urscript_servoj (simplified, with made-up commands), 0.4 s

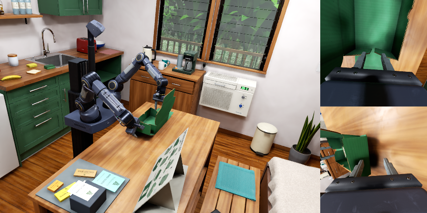R joints 15 33 -2 83 22 68 -26, 517 -236 68, 5 63 -78, 1 -78 -63, 60. L joints 0 36 19 84 -27 66 -63, 520 124 85, 3 -11 -99, -100 2 -3, 46. Torso joints 441. Base. Camera 1082 -1386 899, -31 84 -44, 92 39 10
right: servoj([0.2671, 0.5809, -0.0308, 1.4518, 0.3756, 1.1837, -0.4483])
right: rq_move(117)
left: servoj([-0.0011, 0.6245, 0.3322, 1.4743, -0.4716, 1.1548, -1.1035])
left: rq_move(149)
set_torso([0.441])
set_base([0.000, 0.000, 0.0000])

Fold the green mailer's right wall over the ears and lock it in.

right: servoj([0.2739, 0.5826, -0.0264, 1.4462, 0.3867, 1.1958, -0.4515])
left: servoj([0.0022, 0.6433, 0.3208, 1.4896, -0.4848, 1.1284, -1.0962])
left: rq_move(144)
set_torso([0.440])
set_base([0.000, 0.000, 0.0001])
